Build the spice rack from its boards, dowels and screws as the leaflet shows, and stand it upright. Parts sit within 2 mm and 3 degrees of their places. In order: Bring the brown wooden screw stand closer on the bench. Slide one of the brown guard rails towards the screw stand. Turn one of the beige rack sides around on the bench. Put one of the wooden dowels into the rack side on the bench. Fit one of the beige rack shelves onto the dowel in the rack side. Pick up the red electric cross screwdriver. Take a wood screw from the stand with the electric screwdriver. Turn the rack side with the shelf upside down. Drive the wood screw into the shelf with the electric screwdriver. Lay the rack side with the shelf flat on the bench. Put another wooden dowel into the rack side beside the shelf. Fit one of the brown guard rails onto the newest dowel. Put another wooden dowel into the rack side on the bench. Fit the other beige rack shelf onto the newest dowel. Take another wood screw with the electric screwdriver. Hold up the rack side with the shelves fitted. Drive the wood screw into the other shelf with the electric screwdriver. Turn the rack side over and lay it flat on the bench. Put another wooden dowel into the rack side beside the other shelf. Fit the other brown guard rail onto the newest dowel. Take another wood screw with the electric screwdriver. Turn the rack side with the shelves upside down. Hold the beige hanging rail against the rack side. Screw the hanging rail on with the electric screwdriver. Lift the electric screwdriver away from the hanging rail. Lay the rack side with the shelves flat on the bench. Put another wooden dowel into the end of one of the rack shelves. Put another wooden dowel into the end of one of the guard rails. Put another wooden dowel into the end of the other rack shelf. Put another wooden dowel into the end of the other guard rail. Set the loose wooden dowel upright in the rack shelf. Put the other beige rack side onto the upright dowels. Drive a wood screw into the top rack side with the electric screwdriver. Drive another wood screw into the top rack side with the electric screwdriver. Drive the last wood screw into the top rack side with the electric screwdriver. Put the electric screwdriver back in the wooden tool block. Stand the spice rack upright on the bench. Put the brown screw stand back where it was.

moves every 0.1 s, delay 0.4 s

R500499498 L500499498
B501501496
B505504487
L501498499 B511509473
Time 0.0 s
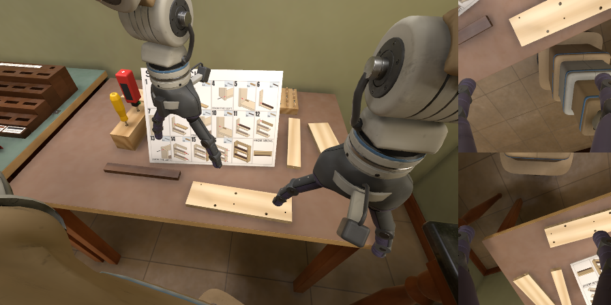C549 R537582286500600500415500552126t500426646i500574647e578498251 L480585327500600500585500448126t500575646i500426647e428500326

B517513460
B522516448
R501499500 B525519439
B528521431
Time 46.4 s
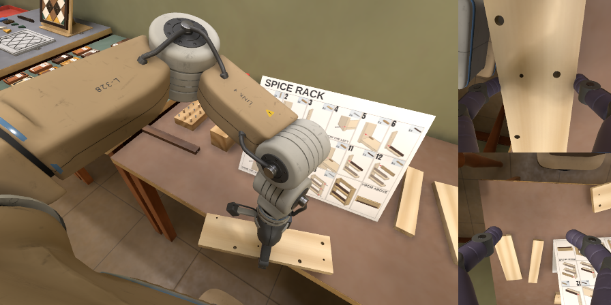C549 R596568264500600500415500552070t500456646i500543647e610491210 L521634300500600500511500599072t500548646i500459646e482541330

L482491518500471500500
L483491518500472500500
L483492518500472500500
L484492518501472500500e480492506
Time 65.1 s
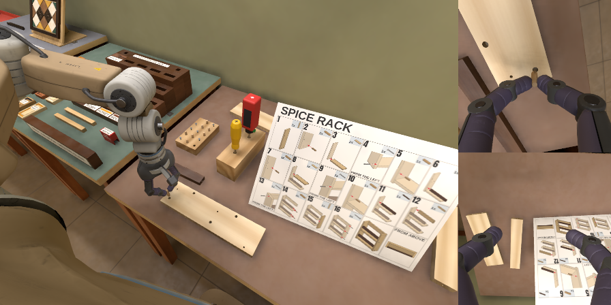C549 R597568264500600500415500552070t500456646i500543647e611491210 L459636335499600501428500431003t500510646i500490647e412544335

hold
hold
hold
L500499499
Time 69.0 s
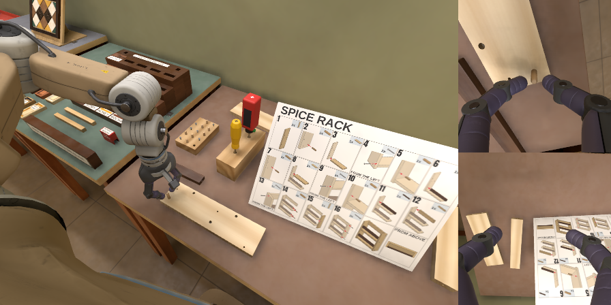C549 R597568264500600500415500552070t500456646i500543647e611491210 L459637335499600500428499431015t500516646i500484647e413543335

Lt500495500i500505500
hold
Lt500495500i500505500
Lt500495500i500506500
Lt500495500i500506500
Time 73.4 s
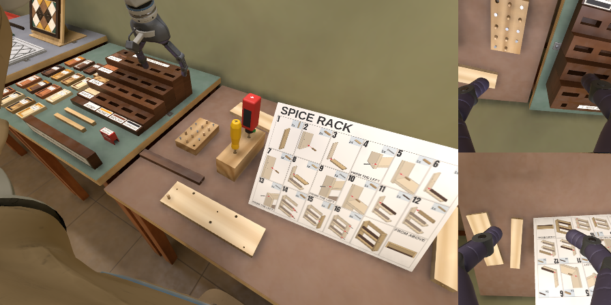C549 R597568264500600500415500552070t500456646i500543647e611491210 L457581400503596526404496529102t500559646i500441646e430512333

L500499498
L500500497
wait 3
B501499497
B503496490
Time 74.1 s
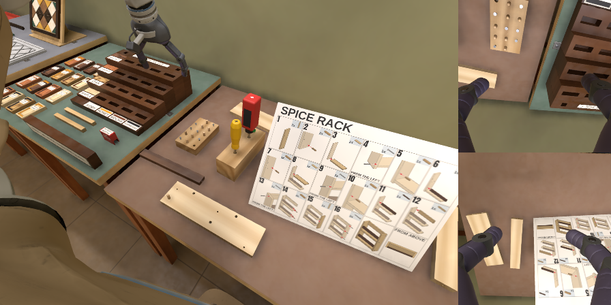C549 R597568264500600500415500552070t500456646i500543647e611491210 L457581400503596526404495529102t500559646i500441646e430512334

B505493479
B508489467
B511485456
B514481447
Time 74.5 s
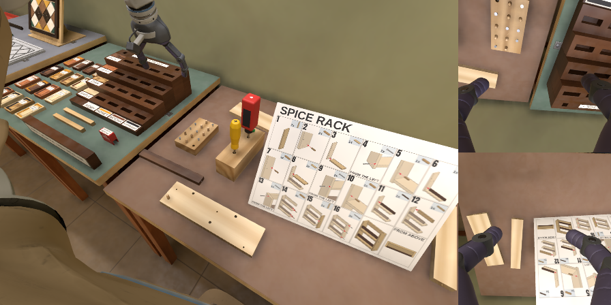C549 R597568264500600500415500552070t500456646i500543647e612491210 L458581400503596526404496529102t500559646i500441646e430512334

B515478439
B517475431
B518474427
B519472423
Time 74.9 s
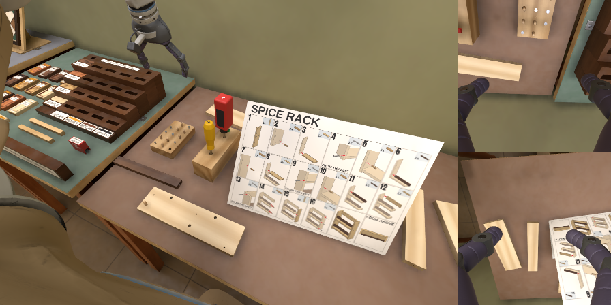C549 R597568264500600500415500552070t500456646i500543647e612491210 L458581400503596526404495529102t500559646i500441646e430512333

B519471420
B519472422
B519473424
B518473425
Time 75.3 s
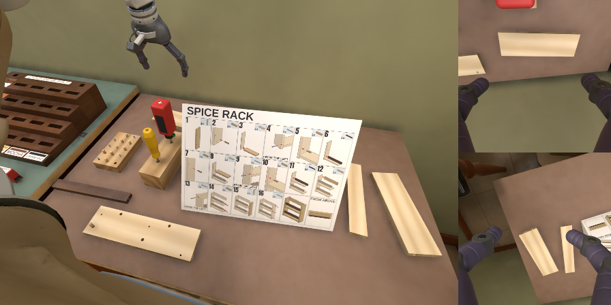C549 R597568263500600500415500552070t500456646i500543647e611491210 L458581399503596526404495529102t500559646i500441646e430512333

B517475431
B515478439
B513481446
B511484456
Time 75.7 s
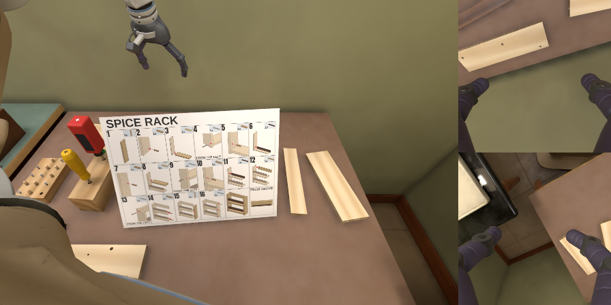C549 R597568263500600500415500552070t500456646i500543647e611491210 L457581399503596526404495529102t500559646i500441646e429512333

B508489467
B506492477
B503497490
hold
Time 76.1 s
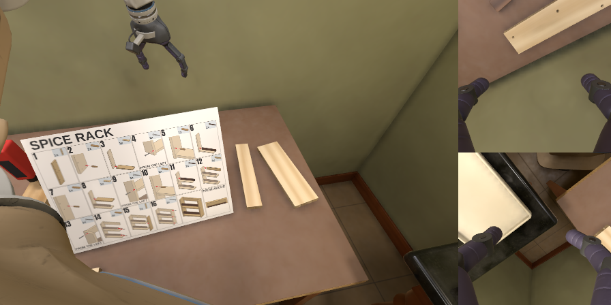C549 R596568263500600500415500552070t500456646i500543647e610491210 L457581399503596526404495529102t500559646i500441646e429512333

hold
hold
hold
hold
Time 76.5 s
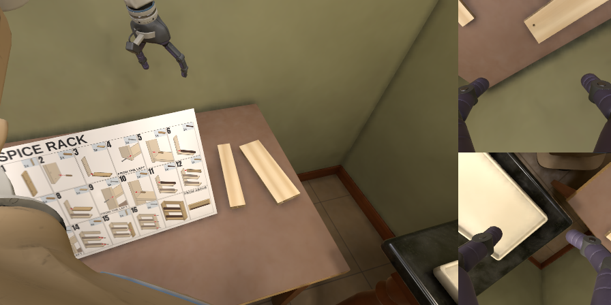C549 R596568264500600500415500552070t500456646i500543647e610491210 L457581399503596526404495529102t500559646i500441646e429512333

L490504495498504502500
L478511491496508504500
L465519488494512507500
L456525486492516509500
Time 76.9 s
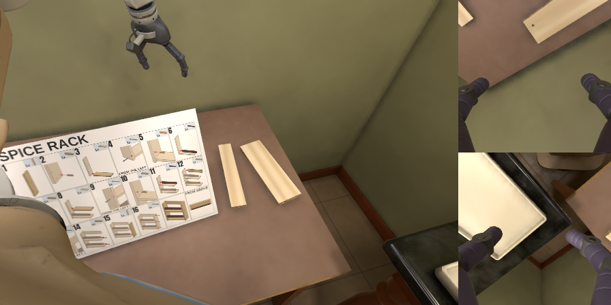C549 R597568264500600500415500552070t500456646i500543647e611491210 L457581400503596526404495529102t500559646i500441646e430512334

L450528484490518510500
L449529483490518510500
L449529482490519511500
L449529482490519511500
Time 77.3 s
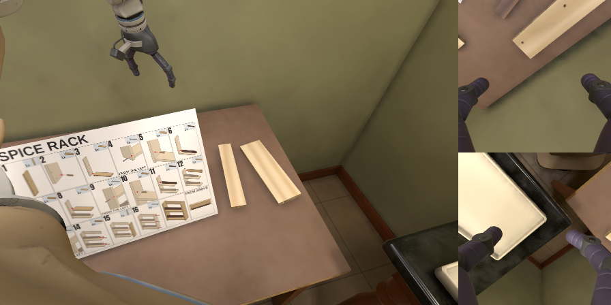C549 R597568264500600500415500552070t500456646i500543647e611491210 L444589396498598518411490545102t500559646i500441646e424515334

L449529483491519511500
L449529483491519511500
L449529482490519511500
L450529482490519511500
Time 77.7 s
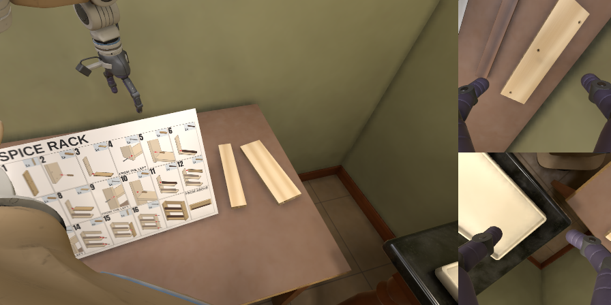C549 R597568264500600500415500552070t500456646i500543647e611491210 L421603389486599505430487570102t500559646i500441646e419521334

L450529482491519511500
L450529482491519510500
L452527484491518510500e488527498
L455525485492516510500e490529497
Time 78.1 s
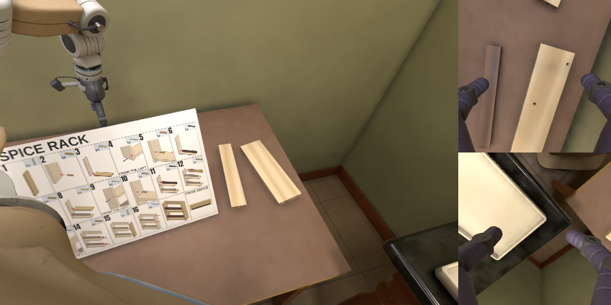C549 R597568264500600500415500552070t500456646i500543647e611491210 L399616382471596497454489588102t500559646i500441646e413530334

L465519487494513508500e491521497
L476512491496509505500e495514497
L489505495498505502500
hold
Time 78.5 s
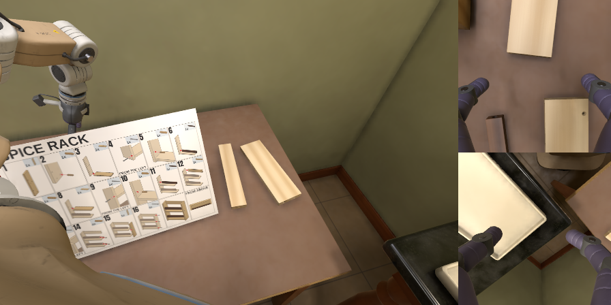C549 R597568264500600500415500552070t500456646i500543647e611491210 L378628376457590494479497598102t500559646i500441646e408540333

hold
hold
hold
hold
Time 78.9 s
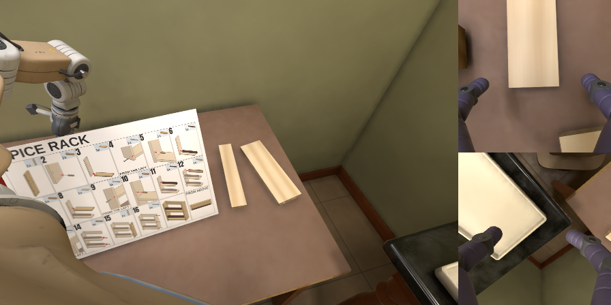C549 R597568264500600500415500552070t500456646i500543647e612491210 L371633374452588494489501599102t500559646i500441646e406544332

L501497499
hold
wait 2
L499506497
L496514496500500501500
